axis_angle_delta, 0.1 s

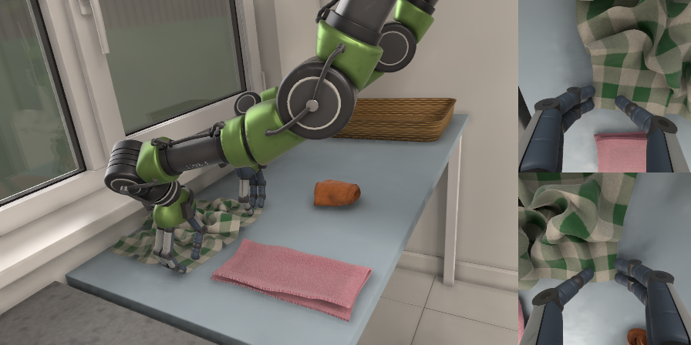R 566 35 797, 0 1 -100, 23 -97 -1, 28, tips 0 -24 145, 12 21 146, -12 21 146. L 563 289 797, 0 -1 -100, -11 -99 1, 28, tips 0 24 145, 12 -22 146, -12 -22 146. Base. Camera 12 787 1231, 54 -77 -35, -84 -53 -12

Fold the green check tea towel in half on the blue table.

right position: -0.1 0.2 -0.4; rotation: -0.99 0.11 -0.01 0.6; gripper: 2.0; thumb: 0.0 0.4 0.0; index: 0.0 -0.5 0.0; middle: 0.0 -0.4 0.0
left position: -0.1 -0.2 -0.4; rotation: 0.93 0.35 0.11 0.4; gripper: 2.1; thumb: 0.0 -0.3 0.0; index: 0.0 0.3 0.0; middle: 0.0 0.5 0.0
base: 0.0 0.0 0.0
